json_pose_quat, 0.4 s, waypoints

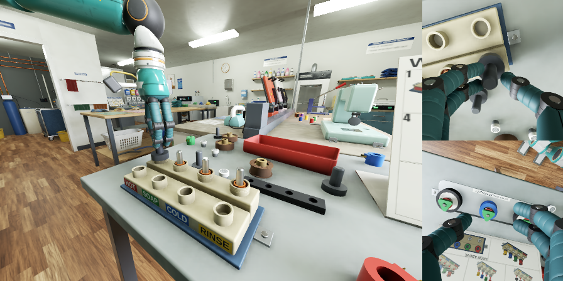R 361 -292 242, 1 0 -100, -52 86 0, 49, tips 0 -34 146, 12 33 147, -12 33 147. L 299 384 96, 0 -1 -100, 8 100 -1, 19, tips 0 18 146, 12 -18 146, -12 -18 147. Base. Camera 172 68 186, 66 70 -28, 73 -68 0
{"right": {"position": [0.361, -0.292, 0.242], "rotation": [0.005, -0.269, 0.963, -0.001], "gripper": 0.049, "thumb": [0.000, -0.034, 0.146], "index": [0.012, 0.033, 0.147], "middle": [-0.012, 0.033, 0.147]}, "left": {"position": [0.299, 0.384, 0.096], "rotation": [0.001, 0.043, 0.999, -0.003], "gripper": 0.019, "thumb": [0.000, 0.018, 0.146], "index": [0.012, -0.018, 0.146], "middle": [-0.012, -0.018, 0.147]}, "base": [0.000, 0.000, 0.000]}

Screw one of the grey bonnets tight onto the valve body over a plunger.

{"right": {"gripper": 0.050, "thumb": [0.000, -0.035, 0.146]}, "left": {"position": [0.298, 0.384, 0.096], "rotation": [0.002, -0.307, 0.952, -0.002], "gripper": 0.004, "thumb": [0.000, 0.010, 0.146], "index": [0.012, -0.013, 0.147], "middle": [-0.012, -0.010, 0.147]}}
